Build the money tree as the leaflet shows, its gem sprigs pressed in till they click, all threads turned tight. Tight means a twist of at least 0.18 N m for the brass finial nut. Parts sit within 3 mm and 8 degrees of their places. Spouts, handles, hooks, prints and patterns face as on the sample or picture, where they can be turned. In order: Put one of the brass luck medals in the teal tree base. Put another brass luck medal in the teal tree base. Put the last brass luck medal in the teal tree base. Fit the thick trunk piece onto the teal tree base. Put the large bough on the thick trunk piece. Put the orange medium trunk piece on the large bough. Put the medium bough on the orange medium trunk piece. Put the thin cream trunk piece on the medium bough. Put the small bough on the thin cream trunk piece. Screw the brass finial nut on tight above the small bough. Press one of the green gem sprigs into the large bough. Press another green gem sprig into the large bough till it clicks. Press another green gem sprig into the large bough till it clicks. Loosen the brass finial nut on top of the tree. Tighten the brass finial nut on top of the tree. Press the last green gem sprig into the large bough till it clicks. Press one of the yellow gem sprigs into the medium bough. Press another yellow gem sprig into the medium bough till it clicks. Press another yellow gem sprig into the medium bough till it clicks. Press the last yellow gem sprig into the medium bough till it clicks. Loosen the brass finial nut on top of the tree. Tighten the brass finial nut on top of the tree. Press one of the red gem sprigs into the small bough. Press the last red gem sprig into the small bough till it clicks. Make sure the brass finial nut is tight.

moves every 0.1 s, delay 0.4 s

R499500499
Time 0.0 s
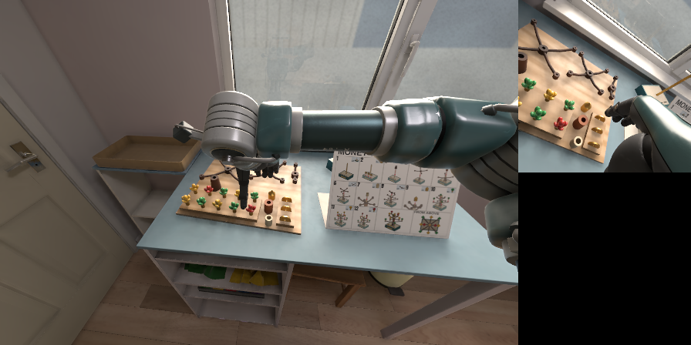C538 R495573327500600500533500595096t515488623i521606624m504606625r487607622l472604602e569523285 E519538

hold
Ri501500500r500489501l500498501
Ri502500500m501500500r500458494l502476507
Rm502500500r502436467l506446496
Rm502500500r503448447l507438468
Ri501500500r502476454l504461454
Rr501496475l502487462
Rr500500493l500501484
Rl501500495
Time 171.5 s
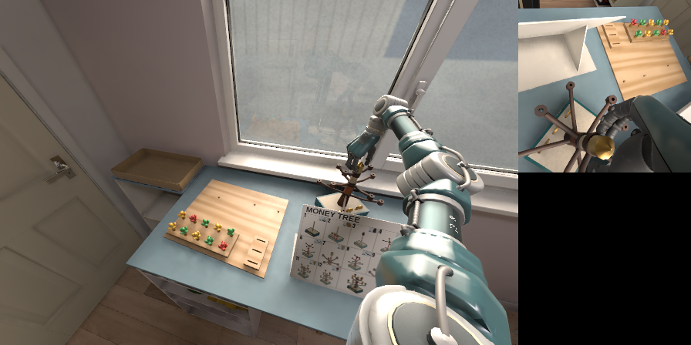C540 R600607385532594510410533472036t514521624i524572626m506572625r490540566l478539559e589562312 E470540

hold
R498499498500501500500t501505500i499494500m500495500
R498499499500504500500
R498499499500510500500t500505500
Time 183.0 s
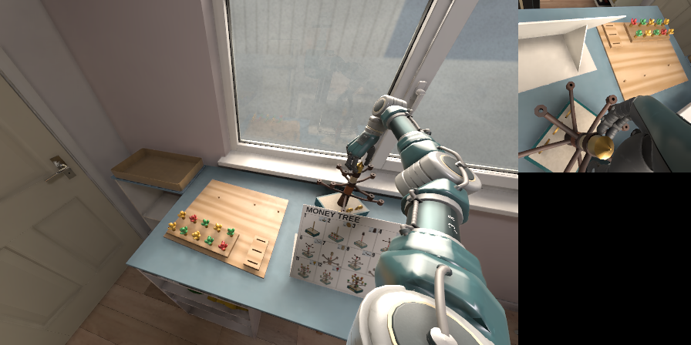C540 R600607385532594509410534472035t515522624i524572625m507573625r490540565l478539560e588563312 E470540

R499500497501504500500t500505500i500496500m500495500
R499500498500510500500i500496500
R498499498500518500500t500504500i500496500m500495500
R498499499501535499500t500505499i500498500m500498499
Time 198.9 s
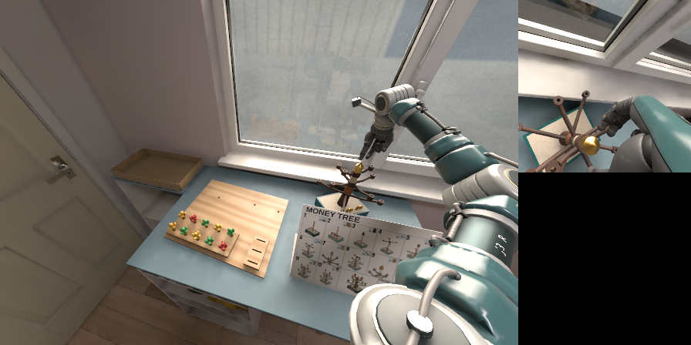C540 R599596386475595479569532565046t515516624i524577625m506577625r490541564l478539558e602560298 E470540

Rt501477499i495524499m500469461
Rt501479497i494519497m501479456
Rm501491474
Rm501498490
Rm500500496
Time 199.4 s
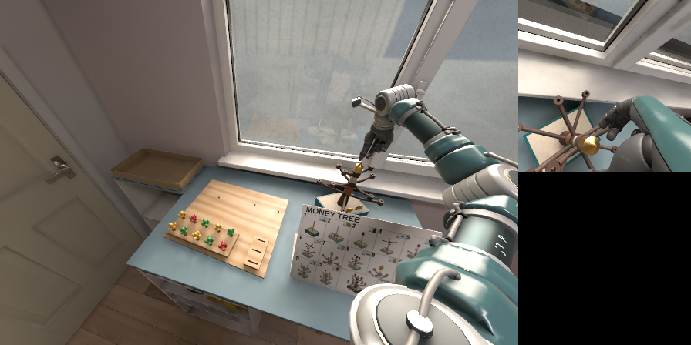C540 R599596386475595479569532565050t514512626i522583627m505571622r490540566l479539560e602560298 E470540

hold
hold
hold
hold
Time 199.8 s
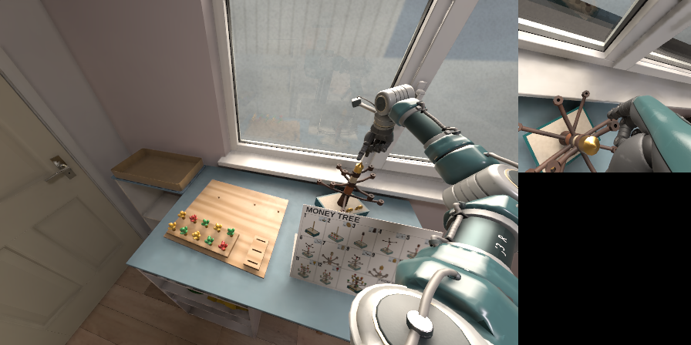C540 R599596386475595479569532565070t515488623i516604624m506543578r490540566l479539560e602560298 E470540

R489496497501499500500t500507502i500498501
R477495495501498499500t499512501i499493501
R463499492501497499500t499516501i499488501
R452504490502496499500t500512500i500487500
R447509489502496498500t500511500i500489500
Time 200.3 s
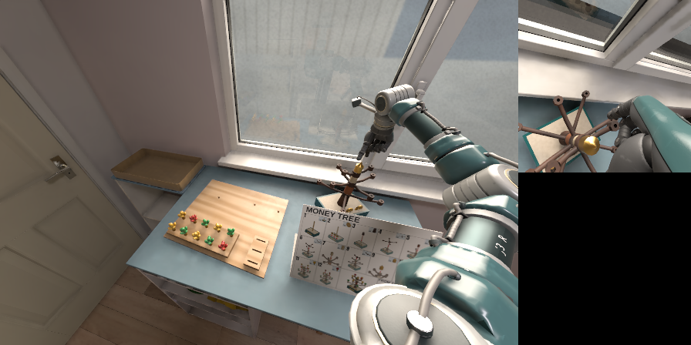C540 R599596386475595479569532565071t515488623i516604624m506544574r490540566l479539560e602560298 E470540

R446511489502495498500t500513500i500489500
R446512490502495499500t500502500i500497500
R447513490503495499500t501512499i501489499m500500499r500500499l500500499
R447514489503495498500t501500500i500498500m500499500r500500501l501500500
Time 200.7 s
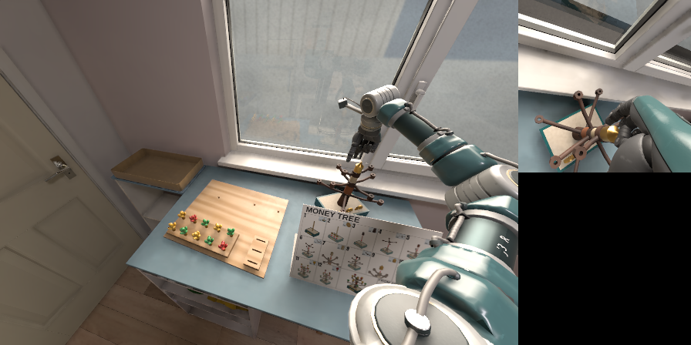C540 R585596384478595480566530569050t515503624i515592626m506544574r490540566l479539560e602559297 E470540

R447514489502494498500t500503500i500495500
R447514489502494499500t500506500i500492500r499500500
R447514489503494499500t501522496i502477496m500500497r500500497l500500498e482511518
R448514489503494498500t500502500i500497500m500501500r499500500l499500500e478512520
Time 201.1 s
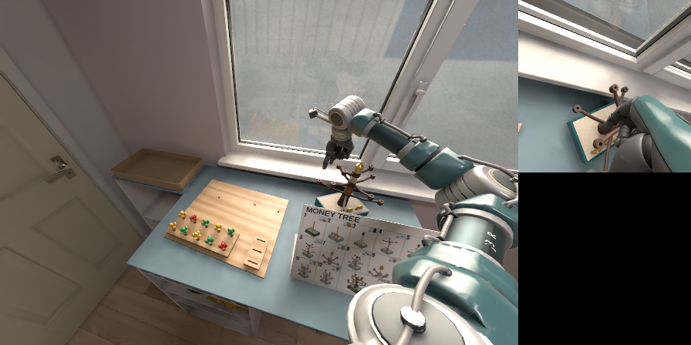C540 R562601380482597482562525574037t515512624i515583625m506544574r490540565l479539559e600562300 E470540

R448514489503494498500t499495501i499507501r500500501e476515520
R447516489503494498500t499488502l500500501e473517520
R448515489503494498500m500500501
R448515490503494498500
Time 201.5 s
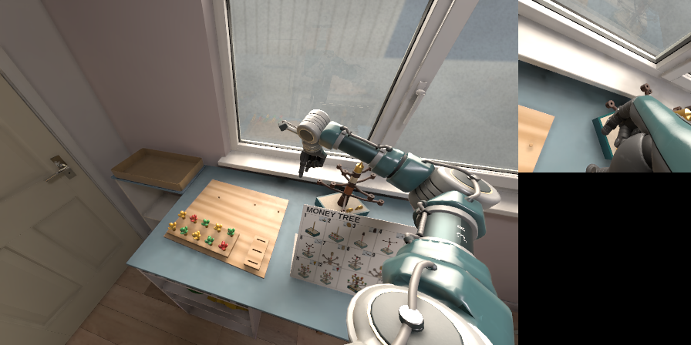C540 R539608376486598485556520580020t516522624i516570625m506543574r490540565l479539559e593568307 E470540

R448515489502495498500
R447515489503495498500
R448516489503494498500e460514515
R449517489503494498500e460511513
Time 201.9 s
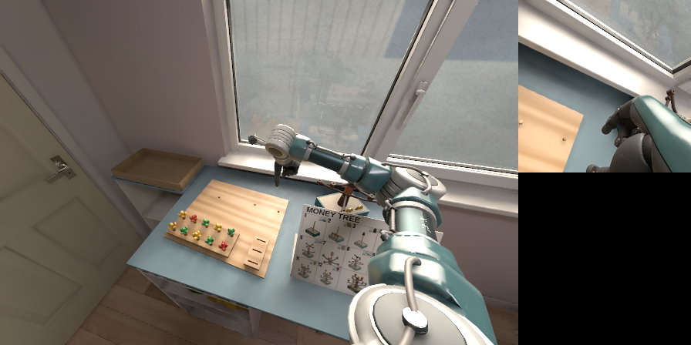C540 R517614372491599488549515586028t515517625i515577626m506544574r490540566l478539559e582575317 E470540

R449517489503494498500
R449518489503494498500
R449519489503495498500
R450520489503495498500
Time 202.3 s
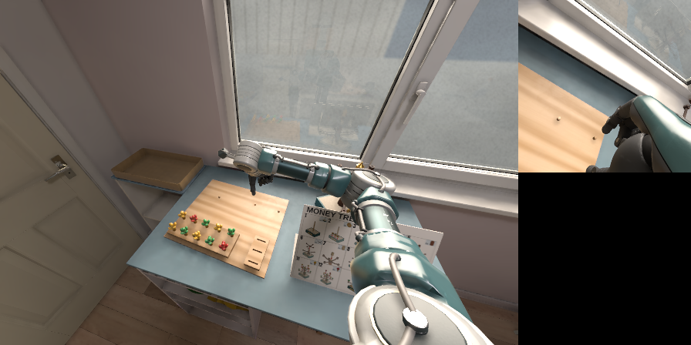C540 R494622368495599491542510590029t515516625i515577626m506544575r490540566l479539559e565582324 E470540

R451521489503495498500
R452523490503495499500e457509497
R453525490503495499500e457508495
R456529490503495499500e459510492
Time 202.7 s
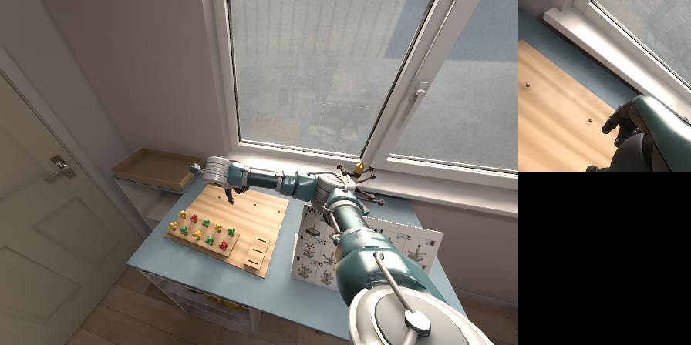C540 R473630364499600495535505593029t515516625i515577626m506544575r490540566l479539559e546588328 E470540

R462532491502495499500
R475530494502497499500
R488525496501498499500
R497514497501499500500
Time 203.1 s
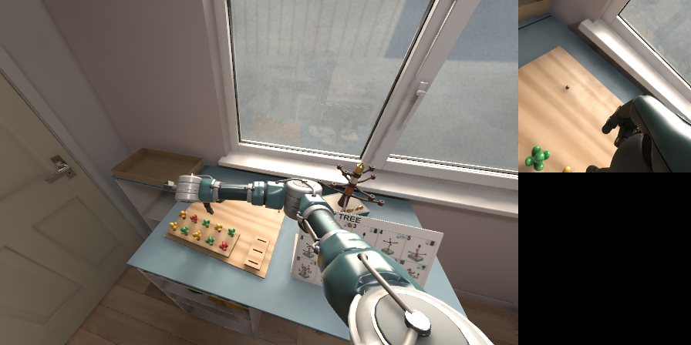C540 R452640361502600499528501596029t515516625i515577626m506544575r490540566l479539559e527593327 E470540

hold
hold
hold
R499507499t500505500i500496500
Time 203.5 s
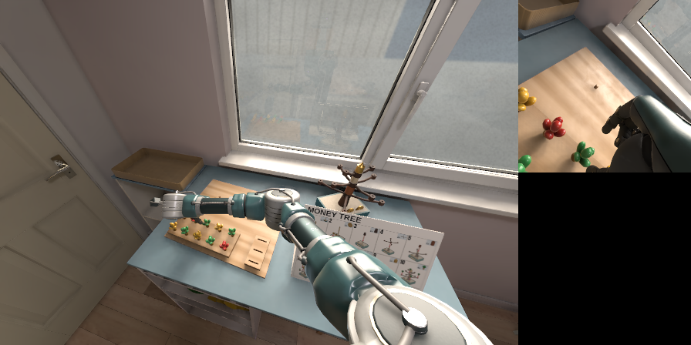C540 R440653359505600501523498597029t515516625i515577626m506544575r490540566l479539559e515598322 E470540

R499514498t500507500i500494500
R500518498500501500500t500507500i500494500
R500517498t500506500i500493500
R500514498t500505500i500493500
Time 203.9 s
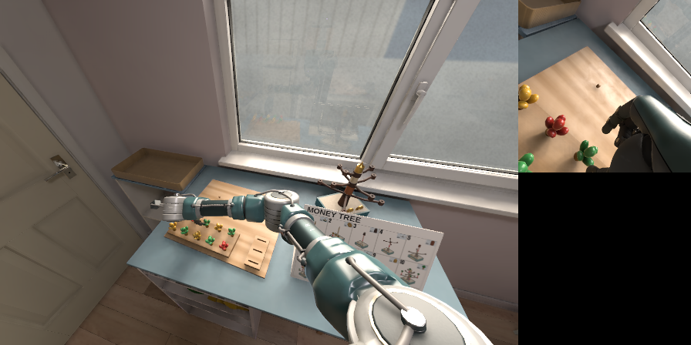C540 R440654359504600502523498597029t515516625i515577626m506544575r490540566l479539559e515598322 E470540

R499509498t500505500i500493500
R499504498t500505500i500493500
R500502498t500505499i500498499
Ri500494498
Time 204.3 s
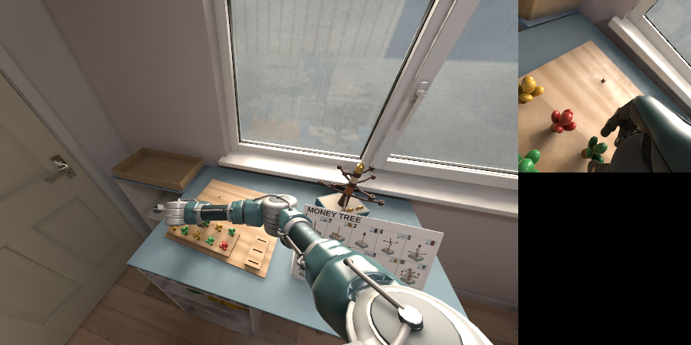C540 R440661359504600501524498597019t515524625i515571626m506544574r490540566l479539559e514601320 E470540

Rt501509498i501489497m500500498r500500498l500500498
Rt501513496i502484495m500500497r500500497l501500497
Rt501515496m500500497
Ri502485496m500500497r500500497l501501497
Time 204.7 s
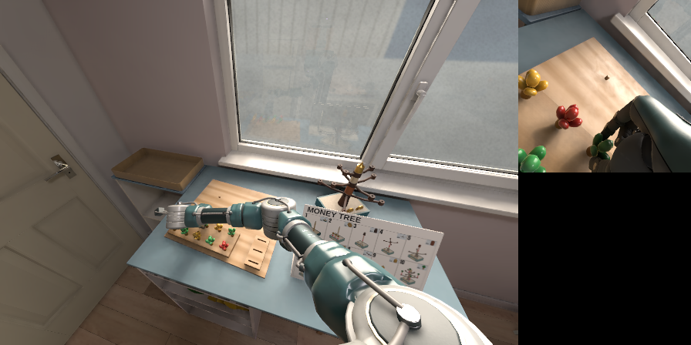C540 R440664359504600501524498597012t515528625i515566626m506544574r490540566l479539559e514602319 E470540

Rm500500497r500500497
R500499499m500500497l500500498
Rm500500497r500500497l500500498
hold
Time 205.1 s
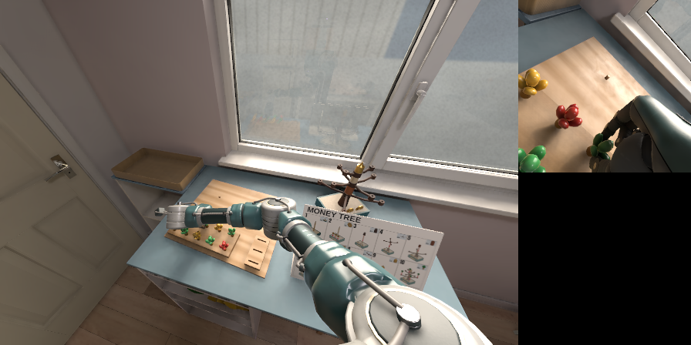C540 R440664359504600501524498597010t515528624i515563625m506544572r490540564l479539557e514602319 E470540

Rm500500497r500501497l500501498
hold
Rm500500497r500501498l500501498
R500495498t502517495i503483494m500500497r500501498
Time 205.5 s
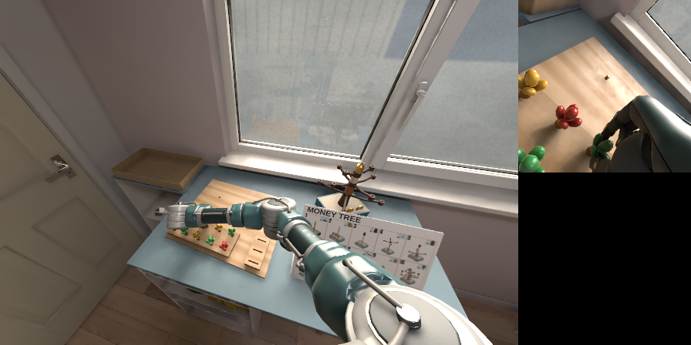C540 R440664359504600501524498597010t515528624i515563626m506544568r490540560l479540554e514602319 E470540

R500486499t502518494l500501499
R507476501501501500500m500501498r499501499e509488509
R520471505t502517495r499501499
R534472510500502500500
R543475514499503500500
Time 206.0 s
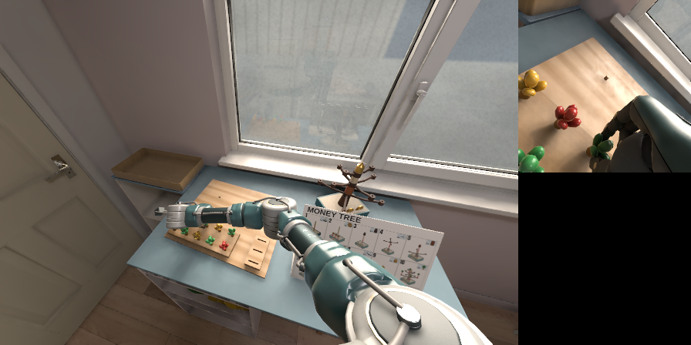C540 R440663358504600501524498597010t515528624i515563626m506544564r490541557l478541551e514602319 E470540

R547478515499503500500
R548481515499503500500e544487506
R548483514500503500500e544486504
R549484515500503500500e543486501
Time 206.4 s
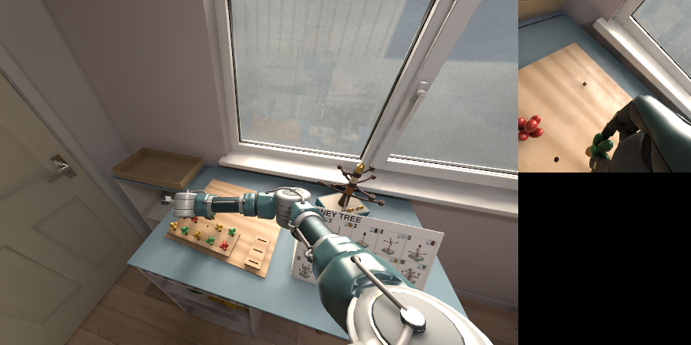C540 R451651362504600502526497596011t515529624i515563626m506545563r490542556l478542551e523597324 E470540

R550485515500503500500
R550485515500503500500
R550486515499503500500
R549486516499504500500
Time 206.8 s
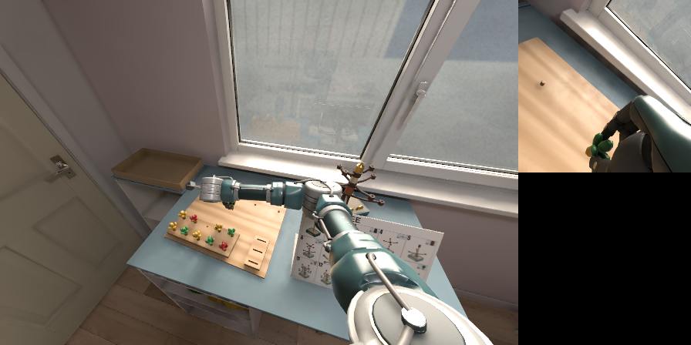C540 R469644368503600501530498595011t515529624i515563626m506545563r490542556l478542551e542592326 E470540

R549486516500504500500e536483491
R550486515500503500500e536481489
R551486515500503500500
R551487515500503500500
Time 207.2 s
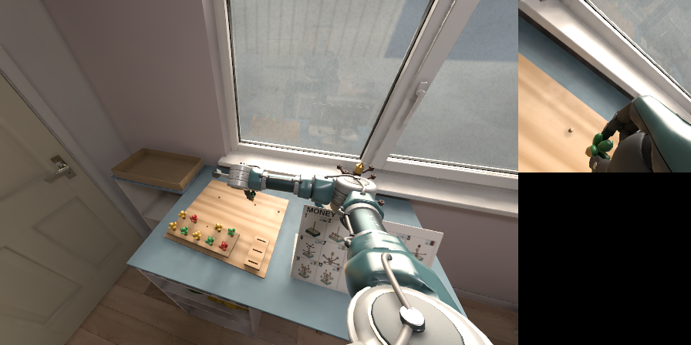C540 R494637376503600500535499594011t515529624i515563626m506545563r490542556l478542551e560587324 E470540

R550488515500504500500
R550488515500504500500
R550488515500503500500
R551489515500503500500
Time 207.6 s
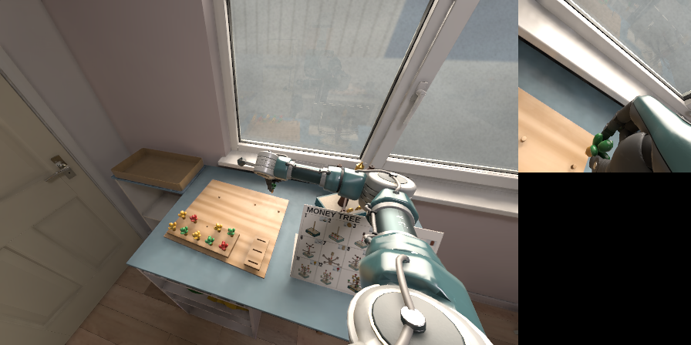C540 R516632384503600500539499592011t515529624i515563626m506545563r490542556l478542551e576580319 E470540

R551490516500503500500
R551491515500503500500
R551493515500503500500
R550496515
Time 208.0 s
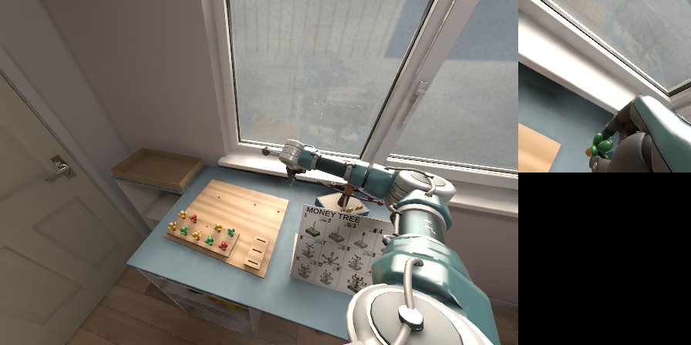C540 R535627390502600500544499590011t515529624i515563626m506545563r490542556l478542551e587574313 E470540

R542502512501502500500
R528509507501502500500
R514511503
hold
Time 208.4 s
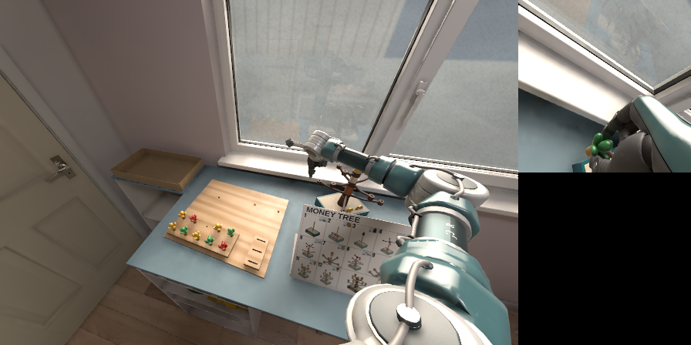C540 R560624398502600499548500588011t515529624i515563626m506545563r490542556l478542551e593569307 E470540

hold
hold
R500499498
R500501498501500501500
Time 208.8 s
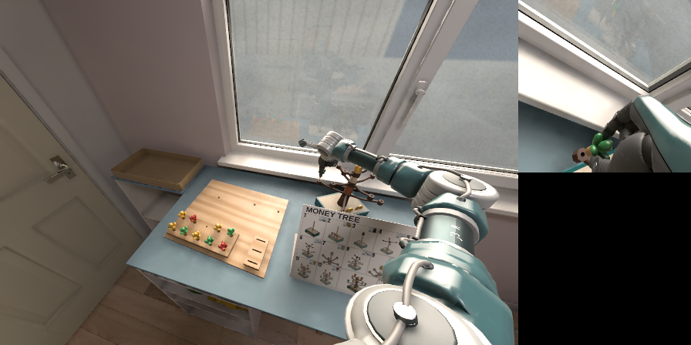C540 R571628402501600499549500587011t515529624i515563626m506545563r490542556l478542551e595569305 E470540

R500504498502499503500
R500505498503499503500
R500504498
R500504498
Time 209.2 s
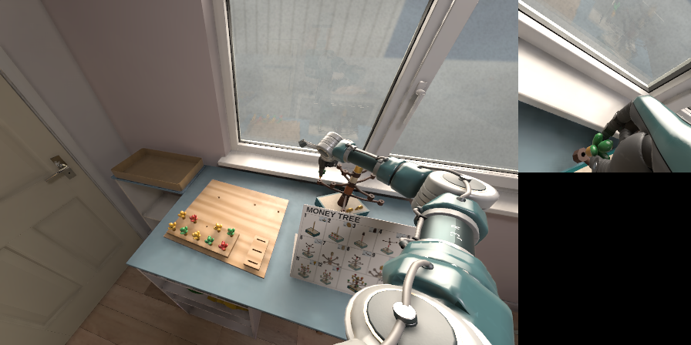C540 R571628402502600499549500587011t515529624i515563626m506545563r490542556l478542551e595569305 E470540

R499504498
R499504498
R500506498
R500507498
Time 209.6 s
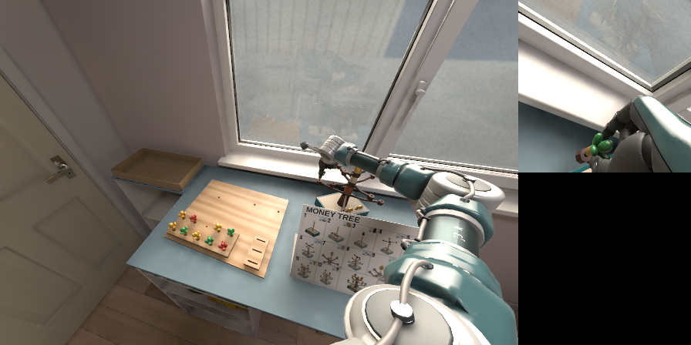C540 R571630402498600502549499587011t515529624i515563626m506545563r490542556l478542551e596568304 E470540

hold
hold
Rt500511497i501491497r500501500
Rt499505499i500495499
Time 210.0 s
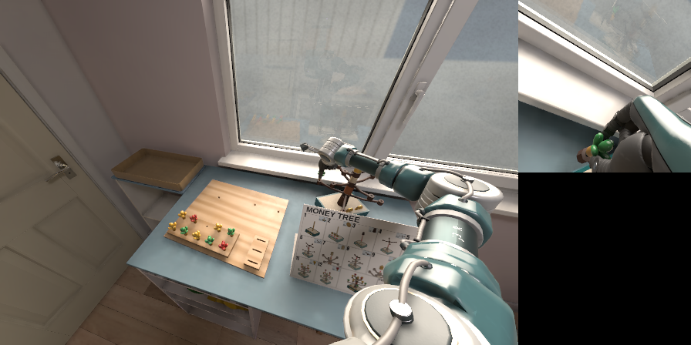C540 R571631402498600503549498587010t515529624i516563625m506545563r490542556l478542551e596569305 E470540

Rt499503499i500497499
Rt500503499
R499498498t501505499i501494499m500500501
Ri501495499
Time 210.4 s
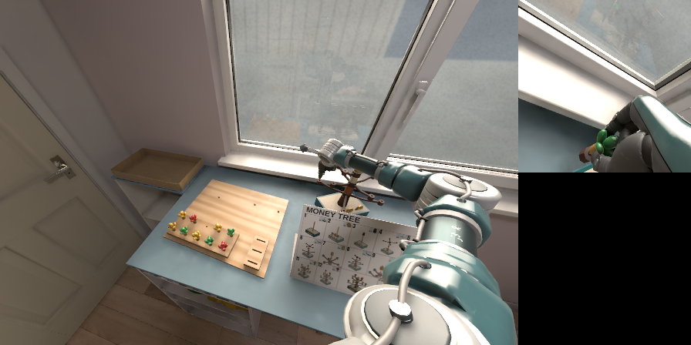C540 R571633402498600502549499587003t516534623i516558624m506545563r490542556l478542551e596569304 E470540

hold
hold
R500497498
R500495499
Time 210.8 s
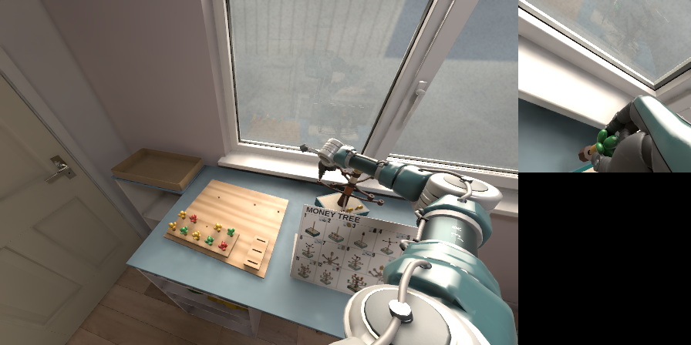C540 R571633402498600502549499587004t515533623i516559625m506545563r490543556l478542551e596569304 E470540

Rm500500501r500499501l501499501
R499498498t501505499
hold
hold
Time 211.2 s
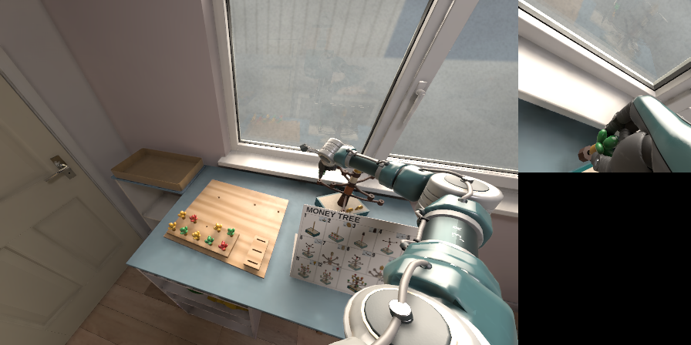C540 R571632402498600502549499587004t515533624i516559625m506545563r490543556l478542551e596569304 E470540

hold
hold
hold
R499499499t501504499m500499501r500500501l500500501
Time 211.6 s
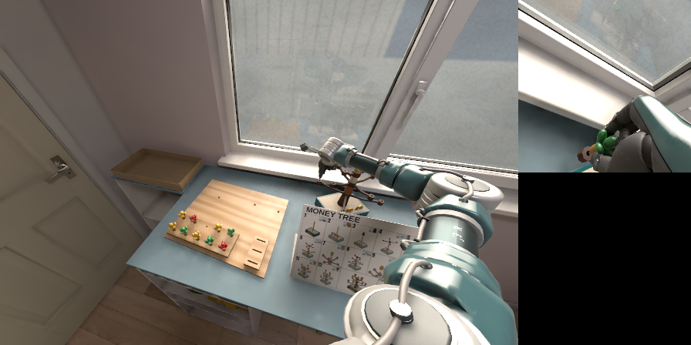C540 R571631402498600502549499587004t515533624i516559625m506545564r490542557l479541552e596569304 E470540

Ri500496499
hold
Rm500500501
hold
R500500498501500500500
R500502498503501500500
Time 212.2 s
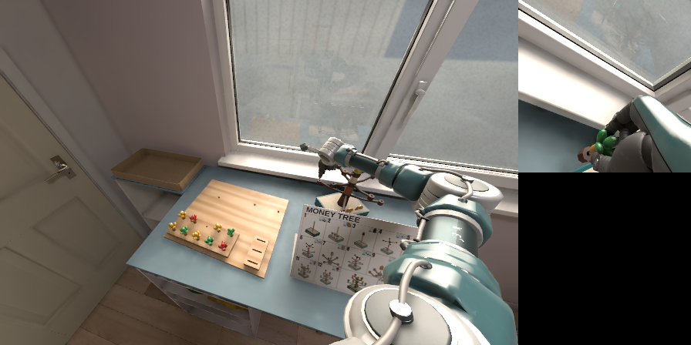C540 R571632402498600502549499587004t516533624i516559625m506544565r490542558l478541552e596569304 E470540

R500503498
R500503498m500500501r500500501
R500504498
R500505498
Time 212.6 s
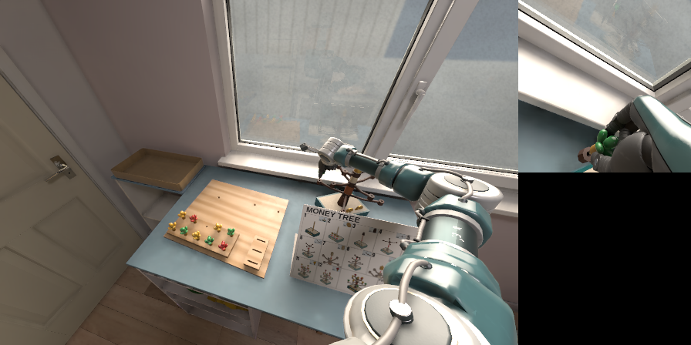C540 R571632402498600503549498587004t516533624i516560625m507544565r490542558l478541553e596569304 E470540

R499505498
R499505498t500504499e498500502
R499504498t500505499i501495499r500500499e499498501
Rt500503499i501496499
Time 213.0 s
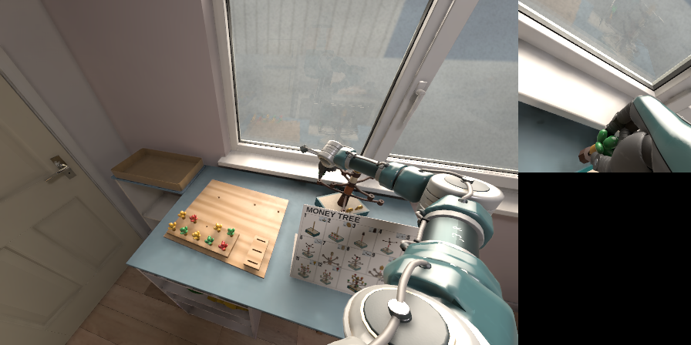C540 R571633402498600505550497587004t516533624i516560625m507544566r490542559l478541553e596569304 E470540

hold
Rr500500501l501500501
Ri500497499
R500501499t501508498i501492498m500500501
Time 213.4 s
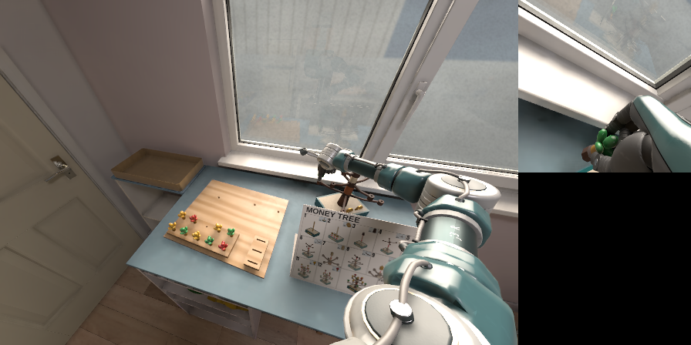C540 R571636402498600505549497587004t516533624i516559625m507544566r490542559l478541553e596569304 E470540

R500504498t502515495i502486495
R499507498t502519493i503481492m500500499r500500498l500500499
R499507498t502519493m500500497r500501497l500501498
R499508498t503523491i504478490m500501498
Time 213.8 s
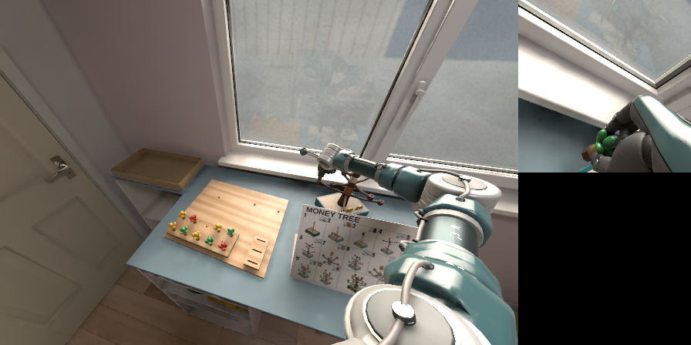C540 R571636402498600505549497587004t515533624i516559625m507544566r490542559l479541554e596569304 E470540

R499507498500500500500t503528488i505475488m500501498l500501498
Rt504532485i506471485
Rt504535483i506467482r500500499
Rt506538479i508464478m500500499
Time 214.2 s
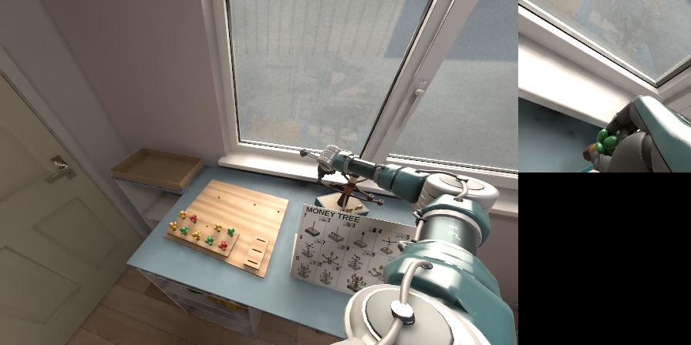C540 R571637402498600505550496587002t516534623i516557624m507544565r490542558l478541553e596569305 E470540

R499508498t506540478i508463477
R498511498
R498512498t506539478i509462476
R499512498
hold
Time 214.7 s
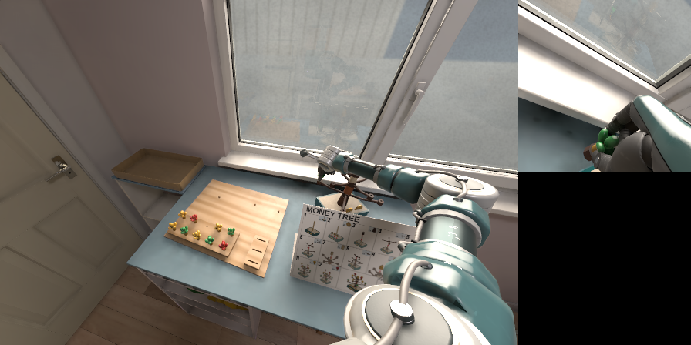C540 R571638403498600506550496587002t515535623i516557624m507545564r490543556l478542551e596570305 E470540

hold
R498515497
R498517497
R498518497
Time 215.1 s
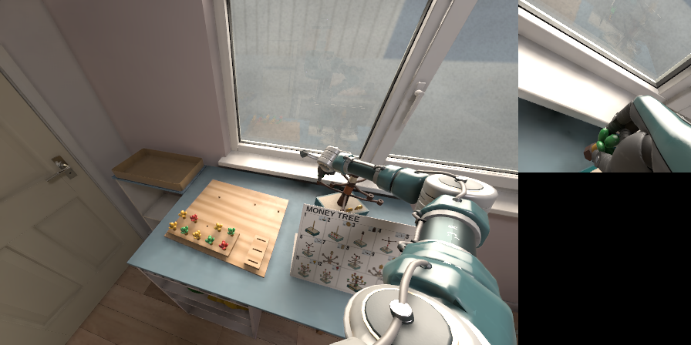C540 R572638403498600507550495587001t516536623i516558624m507546563r490543556l478542551e596570306 E470540

hold
hold
hold
R498518498
R498521497
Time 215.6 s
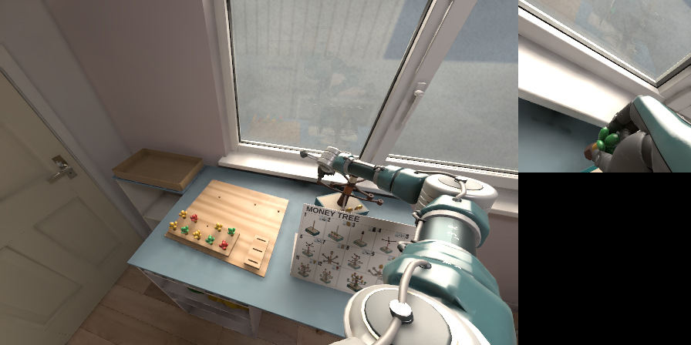C540 R572638403498600507550495587001t516536623i516558625m507546562r490543556l478542551e596570306 E470540

hold
hold
R497514498t503529486i507469483
R497508498t501511496i502488496m500500501
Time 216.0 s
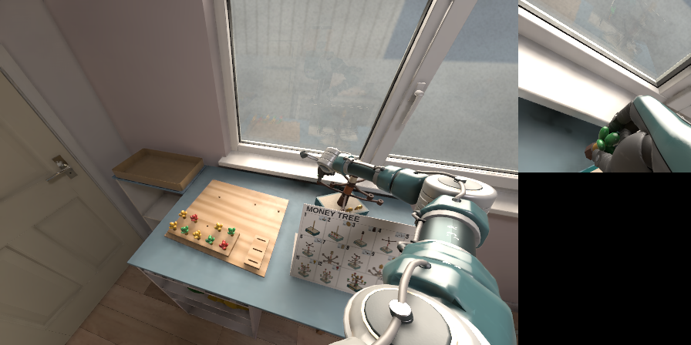C540 R572639403498600507550495587001t516536622i516558625m507546562r490543556l478542551e596570306 E470540

R497503498t500499500i500501500
R497498498t500499500i500501500
R497488498t500498500i500501500
R494476497t500498500i500501500
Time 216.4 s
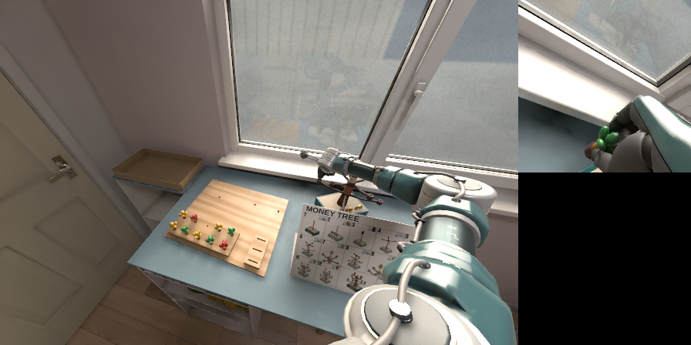C540 R572639403497600507550495587001t517536623i516558625m507546562r490543556l478542551e596570306 E470540

R483469490500498500500t500494500i500505500m500500502r500499502l500499501
R469467482500495500500t499489500i500509499m500500504l501498503
R454477475500494499500t499485501i501509498m500499505r500498506l501498506
R450491473499494499500t499488501m500498508r500499504l500500504
